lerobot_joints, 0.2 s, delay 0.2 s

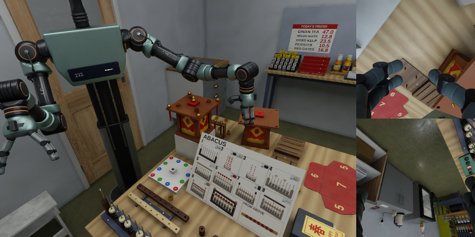R joints 19 0 127 0 -111 -90, 541 -238 398, 56 0 -83, 0 100 0, 126, tips 0 -75 146, 12 74 147, -12 74 147. L joints 30 48 67 37 -101 -38, 503 610 290, 2 8 -100, -95 33 1, 34, tips 0 26 145, 12 -25 147, -12 -25 147. Torso joints 935. Base. Camera 1143 78 795, -82 26 -52, 34 94 -8
{"right_j1.pos": 18.8, "right_j2.pos": 0.5, "right_j3.pos": 126.5, "right_j4.pos": 0.3, "right_j5.pos": -110.8, "right_j6.pos": -89.7, "right_grip.pos": 100, "right_thumb_x.pos": 0.0, "right_thumb_y.pos": -74.9, "right_thumb_z.pos": 145.6, "right_index_x.pos": 11.5, "right_index_y.pos": 73.7, "right_index_z.pos": 146.7, "right_middle_x.pos": -11.5, "right_middle_y.pos": 73.7, "right_middle_z.pos": 146.7, "left_j1.pos": 30.2, "left_j2.pos": 48.0, "left_j3.pos": 66.7, "left_j4.pos": 37.0, "left_j5.pos": -100.8, "left_j6.pos": -37.6, "left_grip.pos": 27, "left_thumb_x.pos": 0.0, "left_thumb_y.pos": 26.1, "left_thumb_z.pos": 145.5, "left_index_x.pos": 11.5, "left_index_y.pos": -25.0, "left_index_z.pos": 146.6, "left_middle_x.pos": -11.5, "left_middle_y.pos": -25.1, "left_middle_z.pos": 146.6, "t1.pos": 934.5, "forward.pos": 0.0, "left.pos": 0.0, "turn_left.pos": 0.0}

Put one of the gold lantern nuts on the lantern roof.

{"right_j1.pos": 18.7, "right_j2.pos": 0.4, "right_j3.pos": 126.7, "right_j4.pos": 0.3, "right_j5.pos": -110.9, "right_j6.pos": -89.7, "right_grip.pos": 100, "right_thumb_x.pos": 0.0, "right_thumb_y.pos": -74.9, "right_thumb_z.pos": 145.6, "right_index_x.pos": 11.5, "right_index_y.pos": 73.6, "right_index_z.pos": 146.8, "right_middle_x.pos": -11.5, "right_middle_y.pos": 73.6, "right_middle_z.pos": 146.8, "left_j1.pos": 42.7, "left_j2.pos": 32.5, "left_j3.pos": 62.6, "left_j4.pos": 21.6, "left_j5.pos": -108.1, "left_j6.pos": -21.4, "left_grip.pos": 27, "left_thumb_x.pos": 0.0, "left_thumb_y.pos": 26.2, "left_thumb_z.pos": 145.5, "left_index_x.pos": 11.5, "left_index_y.pos": -25.1, "left_index_z.pos": 146.5, "left_middle_x.pos": -11.5, "left_middle_y.pos": -25.2, "left_middle_z.pos": 146.6, "t1.pos": 934.6, "forward.pos": -0.1, "left.pos": 0.2, "turn_left.pos": 0.0}
